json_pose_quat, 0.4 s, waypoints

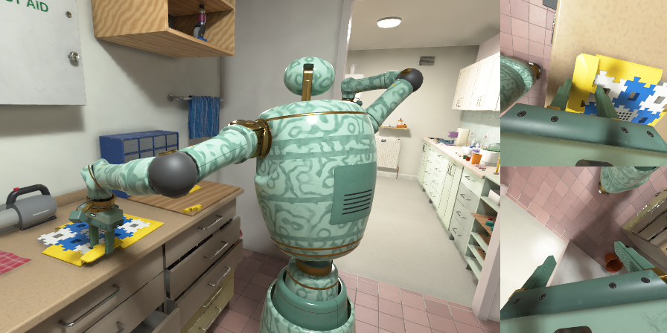R 326 -467 328, 0 0 -100, 0 100 0, 110. L 198 634 38, 10 7 -99, 78 61 12, 44. Base. Camera -579 627 445, 83 -50 -24, -51 -86 4
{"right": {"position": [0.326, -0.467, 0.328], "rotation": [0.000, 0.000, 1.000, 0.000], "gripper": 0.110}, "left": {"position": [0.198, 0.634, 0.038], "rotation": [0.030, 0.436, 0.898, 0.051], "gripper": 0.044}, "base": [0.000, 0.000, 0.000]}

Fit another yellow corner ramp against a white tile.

{"left": {"position": [0.199, 0.634, 0.036], "rotation": [0.030, 0.437, 0.897, 0.053], "gripper": 0.037}}
